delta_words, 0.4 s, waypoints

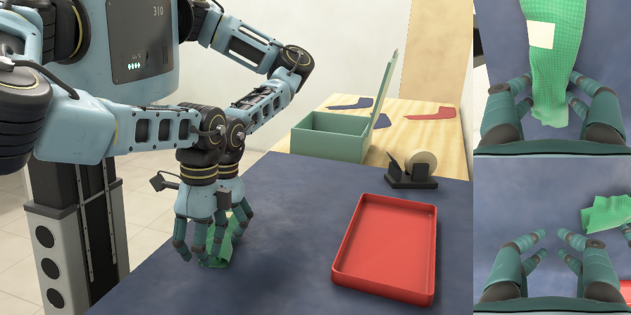R -57 405 623, 0 100 0, 40 0 92, 13, tips 19 -15 131, 19 15 131, -19 15 131, -19 -15 131. L -25 466 790, -1 100 0, 97 1 -23, 42, tips 18 31 131, 19 -27 131, -19 -28 131, -19 27 131. Base. Camera 485, 0 35 94, 100 -1 0

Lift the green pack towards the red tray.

R right 0 tipaway 0 open 1t500500500i500500500m500500500r500500500 L left 14 down 3 away 3 tipnear 1 close 17t500477493i500533486m500533486r500467486 B500500500
